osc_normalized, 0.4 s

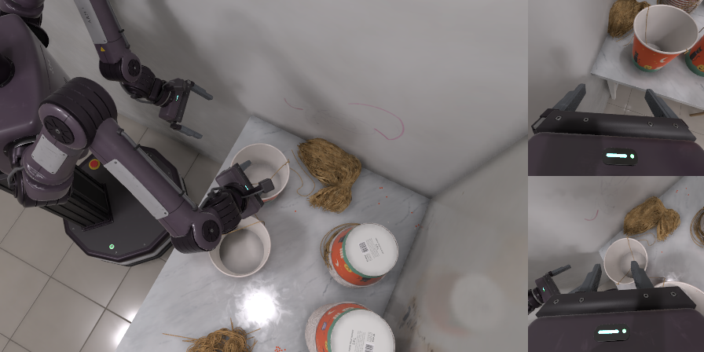R 509 -313 285, 45 49 -74, 29 -87 -40, 54. L 433 -58 156, 61 -30 -73, -50 -86 -6, 110. Camera 439 -617 1262, 9 29 -95, 95 -30 0

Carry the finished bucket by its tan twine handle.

[-0.029, -0.342, 0.198, 0.000, 0.001, 0.011, -0.07, 0.001, -0.001, 0.000, 0.000, 0.000, 0.000, -1.00]
